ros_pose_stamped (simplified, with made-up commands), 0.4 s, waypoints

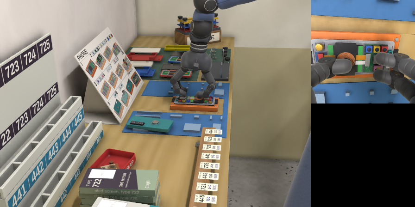R 782 -317 38, 11 7 -99, 82 55 14, 35, tips 0 -29 158, 15 28 160, -15 28 160. Camera -144 774 657, 65 -64 -41, -71 -70 -4
pose: {position: {x: 0.7817, y: -0.3172, z: 0.0381}, orientation: {x: 0.470, y: 0.880, z: 0.059, w: 0.034}}
gripper: {position: 0.0348}
thumb: {thumb_x: 0.0000, thumb_y: -0.0294, thumb_z: 0.1580}
index: {index_x: 0.0152, index_y: 0.0282, index_z: 0.1600}
middle: {middle_x: -0.0152, middle_y: 0.0276, middle_z: 0.1599}

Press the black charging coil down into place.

pose: {position: {x: 0.7808, y: -0.3168, z: 0.0367}, orientation: {x: 0.469, y: 0.880, z: 0.060, w: 0.034}}
gripper: {position: 0.0349}
thumb: {thumb_x: 0.0000, thumb_y: -0.0288, thumb_z: 0.1581}
index: {index_x: 0.0152, index_y: 0.0288, index_z: 0.1600}
middle: {middle_x: -0.0152, middle_y: 0.0279, middle_z: 0.1607}
